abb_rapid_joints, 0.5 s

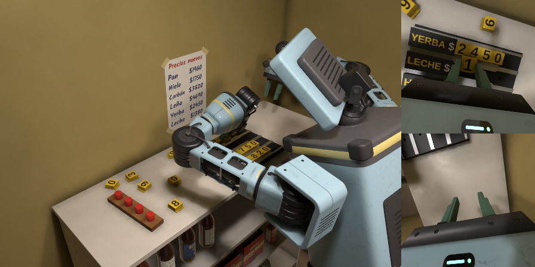R joints 128 34 -95 57 -62 94 -72, 614 -253 114, -5 34 -94, 99 13 0, 44. L joints 119 24 -84 105 -109 96 87, 529 78 67, 43 7 -90, 15 -99 0, 33. Torso joints 442. Base. Camera -335 820 766, 70 -50 -52, -59 -81 -1
T_ROB_R: MoveAbsJ [128.1,34.3,-95.2,57.4,-62.0,94.1,-71.6], vmax, fine, tool0;
T_ROB_R: g_MoveTo 43.8;
T_ROB_L: MoveAbsJ [118.5,24.3,-83.8,105.4,-108.5,96.3,87.5], vmax, fine, tool0;
T_ROB_L: g_MoveTo 32.7;
Set_torso [441.7];
Set_base [0.0,0.0,0.0];

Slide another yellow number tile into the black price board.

T_ROB_R: MoveAbsJ [127.7,34.2,-95.3,57.3,-62.0,93.9,-71.7], vmax, fine, tool0;
T_ROB_L: MoveAbsJ [118.2,5.2,-85.5,92.5,-111.4,96.2,92.5], vmax, fine, tool0;
T_ROB_L: g_MoveTo 24.7;
Set_torso [443.2];
Set_base [0.0,0.1,0.0];
